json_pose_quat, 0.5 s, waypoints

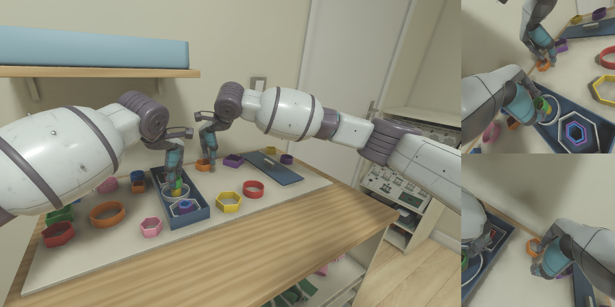R 901 -53 966, -1 -1 -100, 100 1 -1, 21, tips 21 29 153, 23 87 155, 9 54 92. L 820 92 957, 0 0 -100, -88 47 0, 20, tips 21 -30 153, 23 -84 155, 9 -55 79. Base. Camera 253 195 1288, 81 -42 -40, -45 -89 4
{"right": {"position": [0.901, -0.053, 0.966], "rotation": [0.000, -0.703, -0.712, 0.005], "gripper": 0.021, "thumb": [0.021, 0.029, 0.153], "index": [0.023, 0.087, 0.155], "middle": [0.009, 0.054, 0.092]}, "left": {"position": [0.820, 0.092, 0.957], "rotation": [0.000, -0.514, 0.858, 0.001], "gripper": 0.020, "thumb": [0.021, -0.030, 0.153], "index": [0.023, -0.084, 0.155], "middle": [0.009, -0.055, 0.079]}, "base": [0.000, 0.000, 0.000]}

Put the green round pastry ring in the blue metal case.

{"right": {"index": [0.022, 0.088, 0.155]}, "left": {"position": [0.820, 0.092, 0.934], "gripper": 0.004, "thumb": [0.022, -0.041, 0.151], "index": [0.024, -0.073, 0.153], "middle": [0.009, -0.056, 0.079]}}
